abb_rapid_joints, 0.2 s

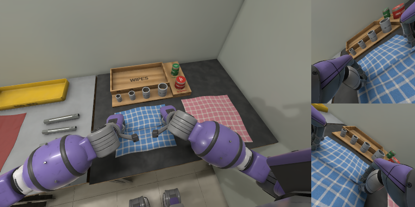R joints 23 32 -42 124 -3 -79 51, 373 -107 15, 0 0 -100, 100 0 0, 1, tips 15 38 124, 21 53 125, 4 54 125, -12 55 122. L joints 46 40 -71 123 1 -81 75, 374 86 15, 1 0 -100, -100 0 -1, 0, tips 14 -42 123, 21 -54 125, 3 -55 125, -13 -55 121. Torso joints 479. Base. Head -11 56. Camera 129 -14 557, 55 -11 -83, -20 -98 0
T_ROB_R: MoveAbsJ [22.5,31.6,-42.0,124.0,-3.2,-78.8,51.4], vmax, fine, tool0;
T_ROB_R: g_MoveTo 0.6;
T_ROB_R: Set_thumb [15.3,37.8,124.3];
T_ROB_R: Set_index [20.6,53.2,125.4];
T_ROB_R: Set_middle [3.7,53.6,124.6];
T_ROB_R: Set_ring [-12.3,55.1,121.8];
T_ROB_L: MoveAbsJ [45.8,40.2,-70.8,122.8,1.0,-80.9,75.2], vmax, fine, tool0;
T_ROB_L: g_MoveTo 0.0;
T_ROB_L: Set_thumb [14.2,-41.9,123.3];
T_ROB_L: Set_index [20.9,-54.5,125.5];
T_ROB_L: Set_middle [3.5,-55.4,125.1];
T_ROB_L: Set_ring [-12.8,-55.0,121.5];
Set_torso [478.8];
Set_base [0.0,0.0,0.0];
Set_head [-11.5,56.2];

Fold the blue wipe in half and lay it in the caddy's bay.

T_ROB_R: MoveAbsJ [23.0,31.7,-41.6,125.5,-2.8,-80.5,51.0], vmax, fine, tool0;
T_ROB_R: g_MoveTo 0.5;
T_ROB_R: Set_thumb [16.9,47.0,121.5];
T_ROB_R: Set_index [20.6,54.1,125.7];
T_ROB_R: Set_middle [3.6,54.1,125.0];
T_ROB_R: Set_ring [-12.7,55.2,122.0];
T_ROB_L: MoveAbsJ [46.4,40.3,-70.2,123.9,2.2,-82.5,74.6], vmax, fine, tool0;
T_ROB_L: Set_thumb [16.6,-47.0,121.8];
T_ROB_L: Set_index [20.9,-54.3,125.2];
T_ROB_L: Set_middle [3.5,-54.6,124.8];
T_ROB_L: Set_ring [-12.8,-54.8,121.4];
Set_base [-0.3,0.1,0.0];
